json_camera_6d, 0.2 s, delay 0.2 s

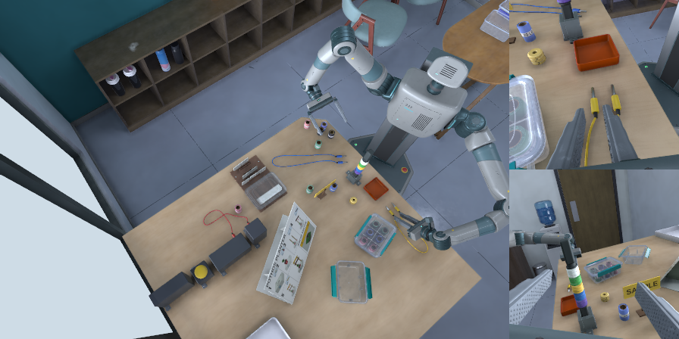R 400 -221 1707, 44 88 -17, -87 46 17, 128. L 768 252 1775, -38 -30 88, 85 -49 20, 28. Base. Camera 1786, -2 -41 -91
{"right": {"position": [0.400, -0.221, 1.707], "rotation": [-0.226, -0.077, -0.971, -0.870, 0.465, 0.166], "gripper": 0.128}, "left": {"position": [0.768, 0.252, 1.775], "rotation": [-0.370, -0.819, -0.439, 0.849, -0.490, 0.199], "gripper": 0.028}, "base": [0.000, 0.000, 0.000]}

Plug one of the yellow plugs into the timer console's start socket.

{"right": {"position": [0.400, -0.221, 1.707], "rotation": [-0.226, -0.078, -0.971, -0.870, 0.465, 0.165], "gripper": 0.128}, "left": {"position": [0.752, 0.238, 1.808], "rotation": [-0.372, -0.819, -0.437, 0.848, -0.491, 0.199], "gripper": 0.028}, "base": [0.000, 0.000, 0.000]}
